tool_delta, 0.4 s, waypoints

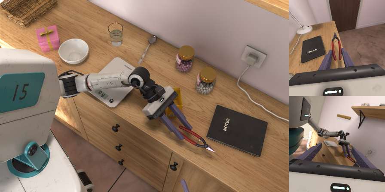R 58 871 206, -27 7 96, 93 -25 28, 128. L 158 1001 456, 64 56 -53, -64 0 -77, 39. Camera 1100, 1 86 52, 100 -1 0

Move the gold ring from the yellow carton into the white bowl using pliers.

L491505454498452502499
